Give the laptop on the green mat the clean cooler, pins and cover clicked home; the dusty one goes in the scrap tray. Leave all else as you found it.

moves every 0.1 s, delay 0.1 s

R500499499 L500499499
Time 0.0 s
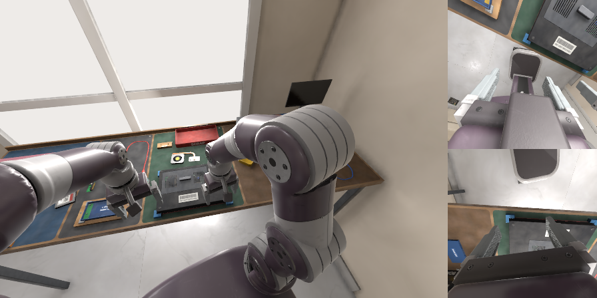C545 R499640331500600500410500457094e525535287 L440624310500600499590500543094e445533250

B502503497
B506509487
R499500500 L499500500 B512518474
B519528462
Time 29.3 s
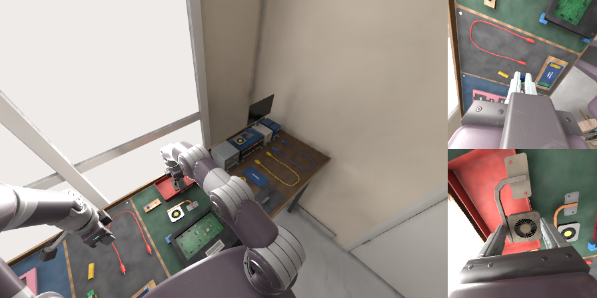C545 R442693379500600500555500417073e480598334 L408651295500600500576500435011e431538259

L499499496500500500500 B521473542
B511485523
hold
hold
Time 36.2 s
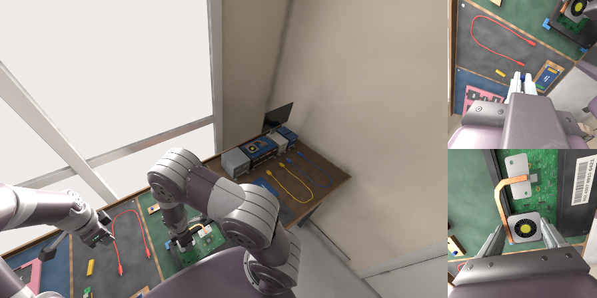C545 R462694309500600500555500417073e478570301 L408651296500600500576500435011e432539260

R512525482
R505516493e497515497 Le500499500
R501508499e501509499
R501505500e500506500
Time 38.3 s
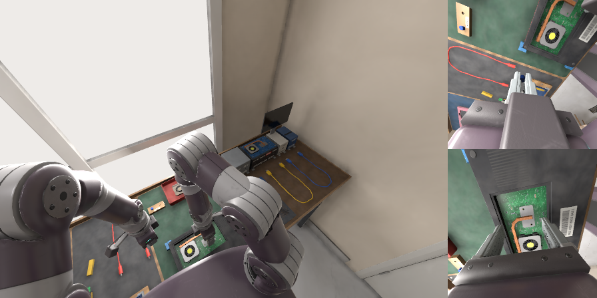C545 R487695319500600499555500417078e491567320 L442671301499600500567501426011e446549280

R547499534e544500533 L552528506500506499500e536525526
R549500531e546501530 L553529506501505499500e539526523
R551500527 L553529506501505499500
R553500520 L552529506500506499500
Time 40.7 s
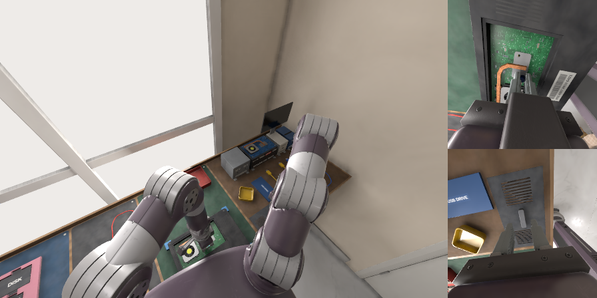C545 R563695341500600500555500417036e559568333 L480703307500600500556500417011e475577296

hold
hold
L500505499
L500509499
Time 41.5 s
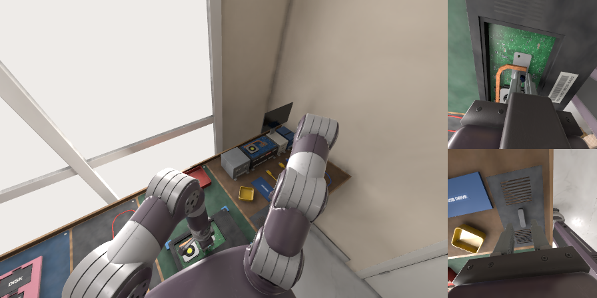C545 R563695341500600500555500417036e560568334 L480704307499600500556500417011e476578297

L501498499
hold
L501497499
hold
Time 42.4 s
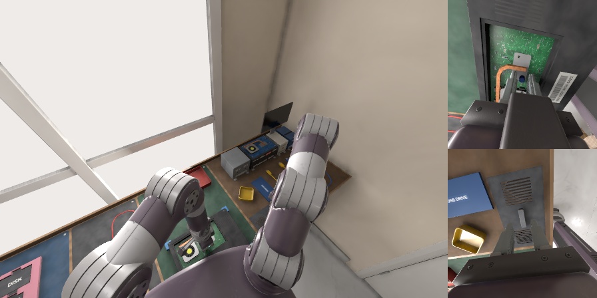C545 R563695341500600500555500417036e559568333 L480703307500600501555501417024e475577296

L499498499
L499490499
L497481501
L483477509
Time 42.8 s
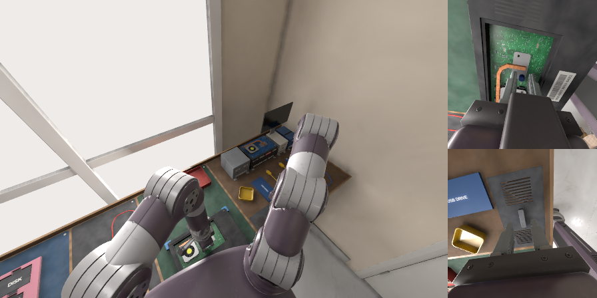C545 R563695341500600500555500417036e559568333 L480701307500600500555500417024e474573294

L466479519
L454487525
L451494528
L450499528
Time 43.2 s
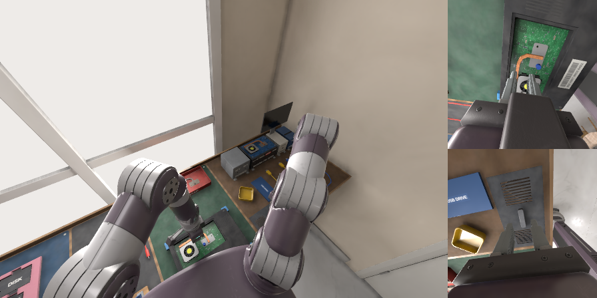C545 R563695341500600500555500417036e559568333 L464694316501600500555500417024e460569298

L451500528
L450499528
L450499527
L450500527
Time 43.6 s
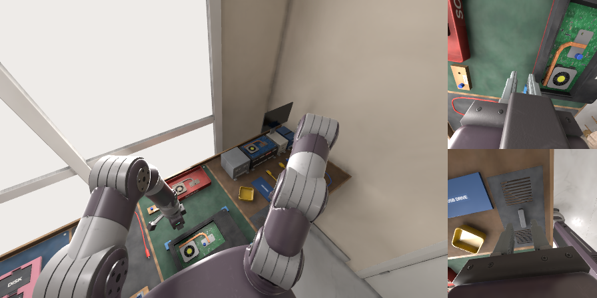C545 R563695341500600500555500417036e559568333 L444694328501600500555499417024e444571301

L450500528501500501503
L450499528
L451499527
L451500527
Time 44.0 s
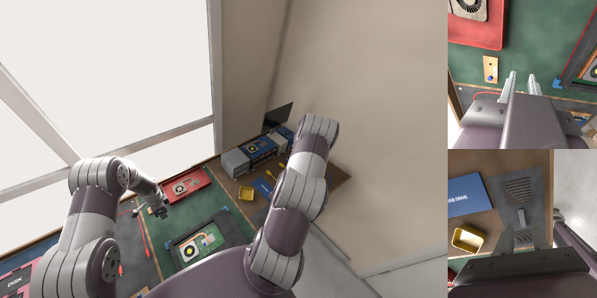C545 R563695341500600500555500417036e560568333 L426694338501600500555500417027e431577304

L454500526500500502500
L469499516
hold
hold
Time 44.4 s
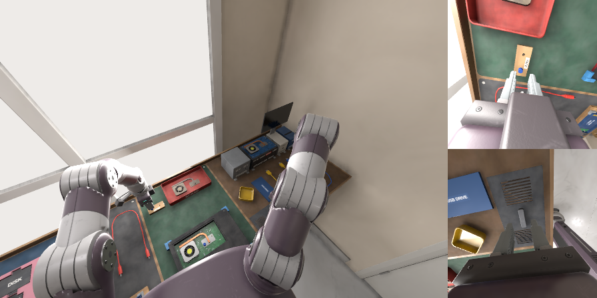C545 R563695340500600500555500417036e560568333 L412694347500600500555500417027e425582305

L500500499
hold
L499503499
L500515499
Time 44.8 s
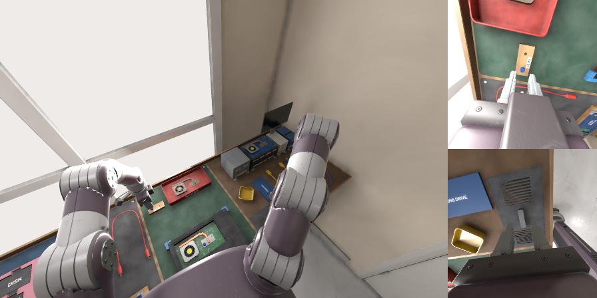C545 R563695341500600500555500417036e560568333 L411694347499600500555500417027e425582305

L500527498
L500527498
L499518498
L499508499
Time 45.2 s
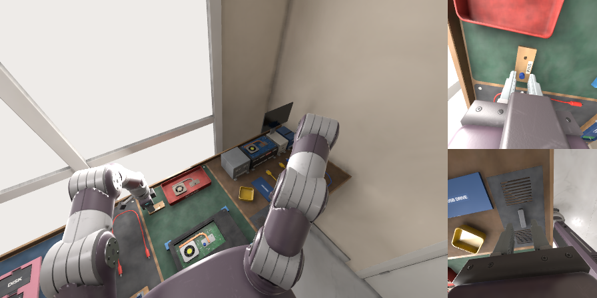C545 R563695340500600500555500417036e560568333 L412704347500600500555500417027e424590307

hold
L500499499
hold
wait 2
L499499499
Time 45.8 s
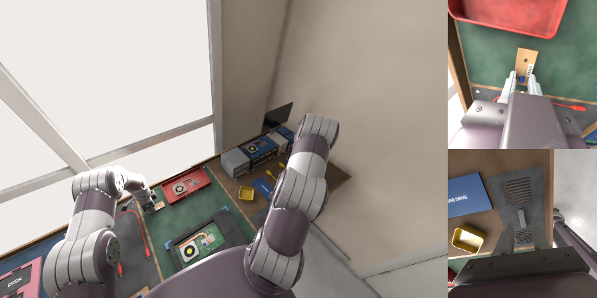C545 R563695340500600500555500417036e560568333 L411705347499600500555500417027e424591308

hold
L499498498
hold
L499499499
hold
L499499499500500499473
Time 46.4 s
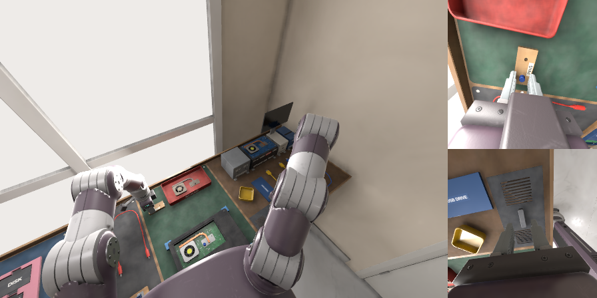C545 R563695340500600500555500417036e560568333 L411705347499600500555500417027e424591308

hold
hold
L500500499
L500493499
L500481499
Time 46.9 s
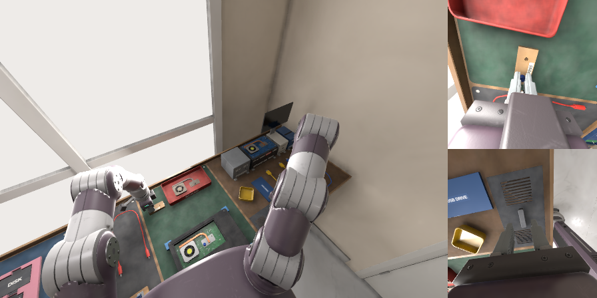C545 R563695340500600500555500417036e560568333 L411705347500600500555500417011e424590307

L510474495
L529475487
L544482480
L551491477
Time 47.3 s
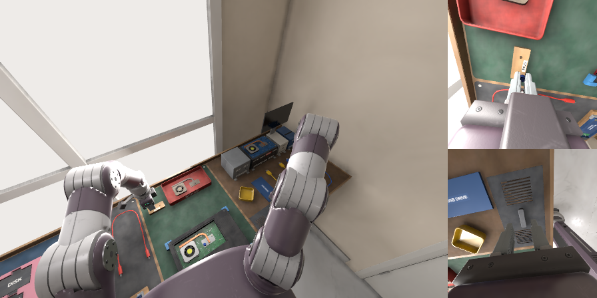C545 R563695340500600500555500417036e560568333 L419695344500600501555501417011e431579304

L553497476
L554500476
L553500477
L553500476
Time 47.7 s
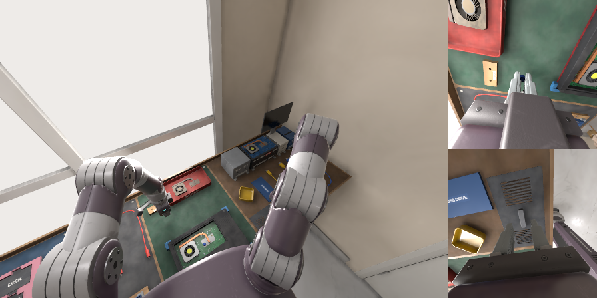C545 R563695341500600500555500417036e559568333 L440694335499600500555501417011e444573303

L554500476
L554500476
Re500500499 L554500477e539495494
L553500476
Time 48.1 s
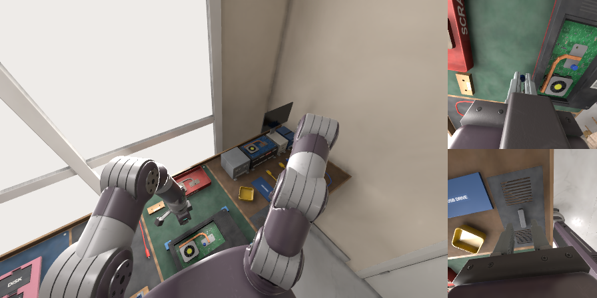C545 R563695341500600500555500417036e559568333 L462694326499600500555501417011e460571300

L553500476
L554500476
L542500481
L522500489
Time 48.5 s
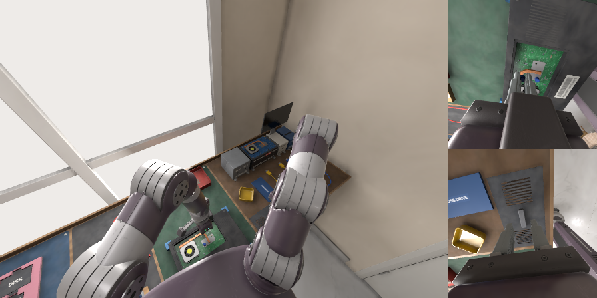C545 R563696341500600500555500417036e559568333 L484694317499600500555501417011e475571294

hold
hold
hold
hold
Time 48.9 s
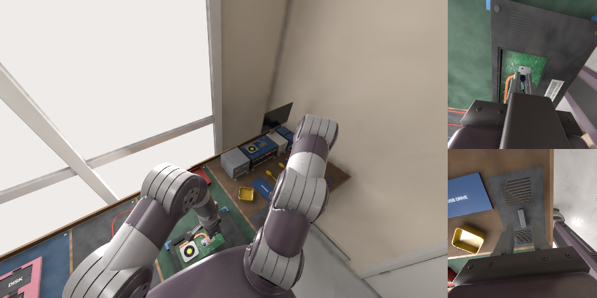C545 R563696341500600500555500417036e559568333 L487695315500600500555500417011e476571294

L500513500
L500525500
L500523500
L500513500
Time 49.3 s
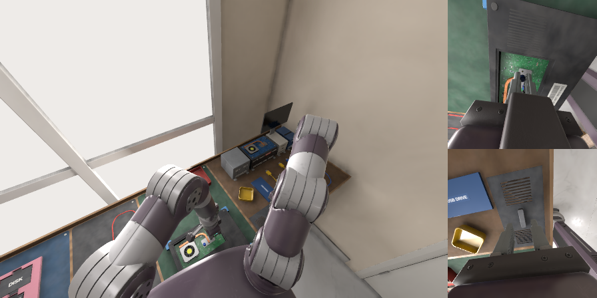C545 R563696341500600500555500417036e559568333 L487701316499600499555500417011e478578297

L499507498
L499505498
L500503499
hold
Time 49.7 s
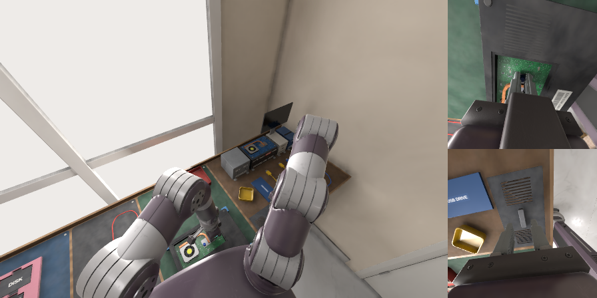C545 R563696341500600500555500417036e559568333 L487704316500600500555500417011e478580298

hold
R500518499 L499505499
R499535499 L499509499
R499534499
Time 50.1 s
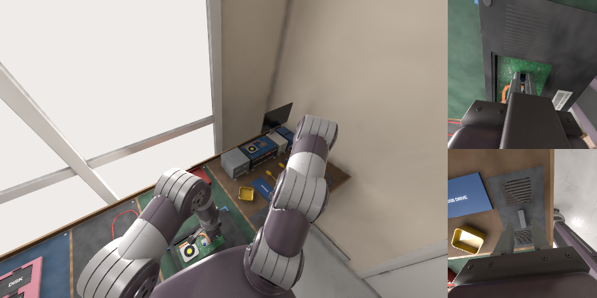C545 R563701341499600500555500417036e560576335 L487704316500600500555500417011e478580299

R499520499 L499509500
R499508500e495510489 Le502508504
Re494503487
hold
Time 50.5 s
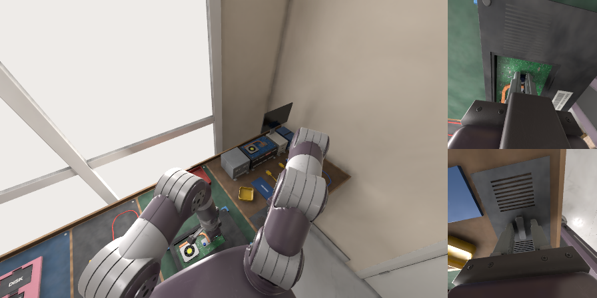C545 R563707341500600500555500417036e559580333 L487703316500600500555500417011e478579299

hold
hold
hold
R499499501
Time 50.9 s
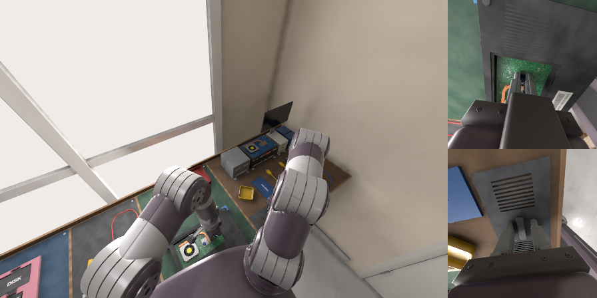C545 R563707341500600500555500417036e559580334 L487703316500600500555500417011e478579299

hold
R499499501
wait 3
L499503500
L499499499
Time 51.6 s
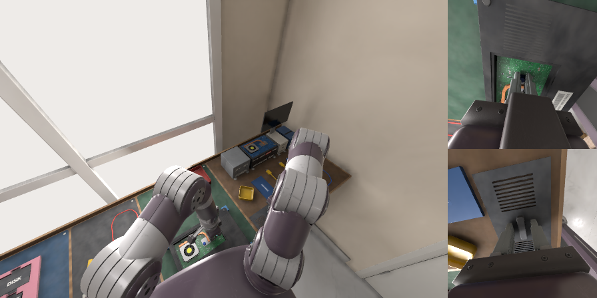C545 R563707341500600500555500417036e559579334 L487703316500600500555500417011e478578299

L499498499
hold
hold
R499499499501500500464 L499497500501500500513
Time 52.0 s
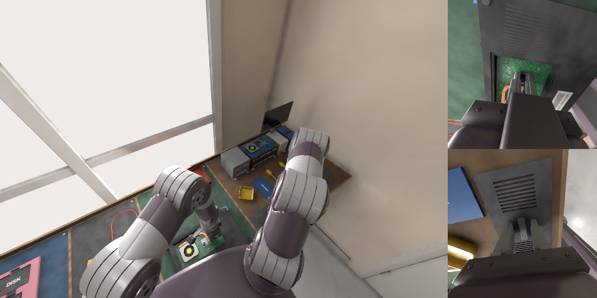C545 R563706341500600500555500417036e558579333 L487703315500600500555500417011e478578298

hold
hold
hold
R500496499 L500498498
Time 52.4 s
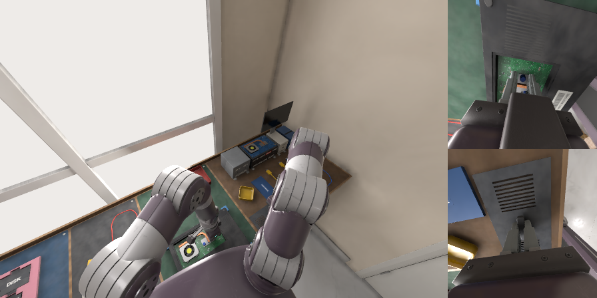C545 R563707341500600500555500417013e559579333 L487702316500600500555501417024e478578298

R500478499 L500490498
R496461499 L497480499
R476468497 L482472502
R454486495 L466467505
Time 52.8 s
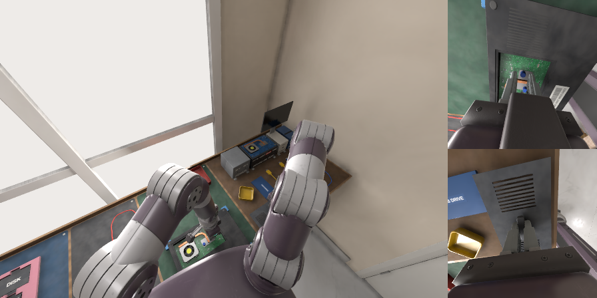C545 R559696341500600501555501417013e554568331 L484695316500600501555501417024e474571296

R442497496 L457466507
R440499496 L455468509499500500514
R442500496 L453475509
R443499494 L450482509500500501519
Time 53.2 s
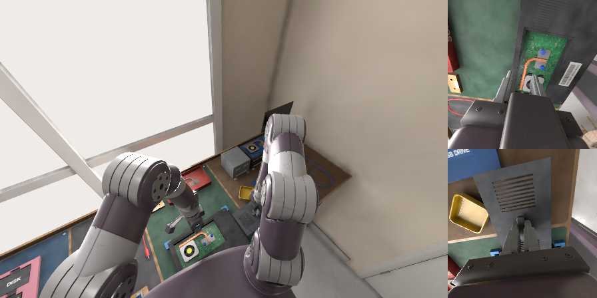C545 R535695340500600500555500417013e535567334 L467682320501600500555500417038e460560293

R443499492e447499513 L447490509e481495498
R443498489 L445496509500500501519
R444500484 L444500510
R446499478 L444501509500500501519
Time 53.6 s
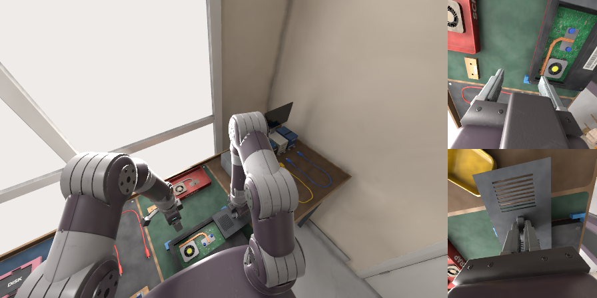C545 R512696336501600501555500417013e512568334 L445681324501600500555499417075e445561293

R448498473 L445499509
R450498470 L449499508
R453499466 L467500505
R456499463 L487500501
